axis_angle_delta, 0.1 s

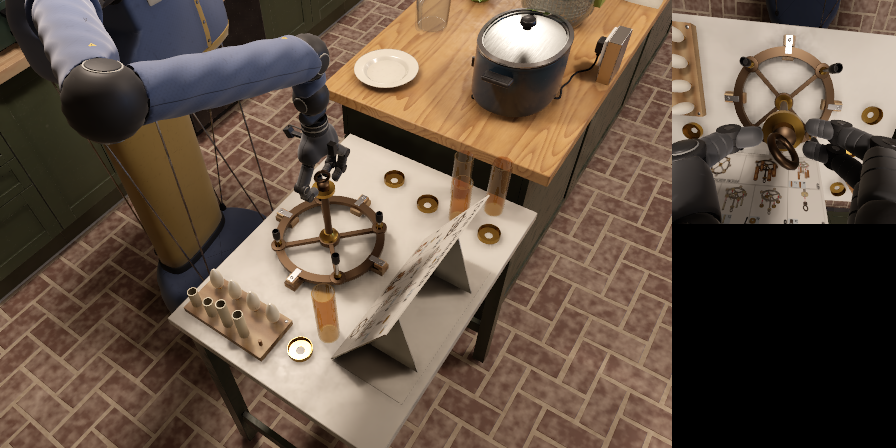R 632 -172 224, 1 0 -100, 11 99 0, 48, tips 0 -36 159, 15 34 160, -15 34 160. Base. Camera 1180 -999 1255, -34 54 -77, 88 46 -7

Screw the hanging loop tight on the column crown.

position: 0.0 -0.1 0.2; rotation: -0.01 0.00 1.00 24.8; gripper: 4.8; thumb: 0.0 0.0 0.0; index: 0.0 0.0 0.0; middle: 0.0 0.1 -0.1
base: 0.0 0.0 0.0
